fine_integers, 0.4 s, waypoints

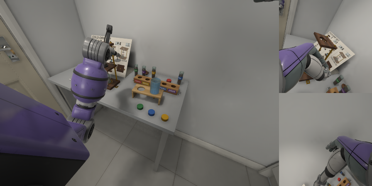R 442 93 484, 44 89 -14, 89 -42 15, 96, tips 15 -12 123, 21 106 124, 4 106 125, -13 107 122. L 514 518 263, 87 10 -47, 12 -99 0, 2, tips 15 -33 124, 16 -55 126, 6 -45 63, -10 -43 56. Base. Camera 179 57 450, 58 52 -63, 66 -75 0
44243,9266,48392,-16159,-11737,-15479,9600,1496,-1202,12307,2111,10564,12424,395,10632,12533,-1254,10667,12163,51445,51769,26338,-26449,-1604,-15785,209,1496,-3294,12401,1609,-5500,12583,613,-4506,6281,-994,-4284,5571,0,0,0

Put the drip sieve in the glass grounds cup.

44266,9249,48384,-16166,-11730,-15481,9600,1492,-1200,12307,2112,10562,12425,393,10631,12533,-1256,10666,12164,43872,65853,23493,-26321,-1892,-15620,20,1611,-4508,12028,1780,-4331,12167,608,-4512,6320,-990,-4208,5652,1,0,0
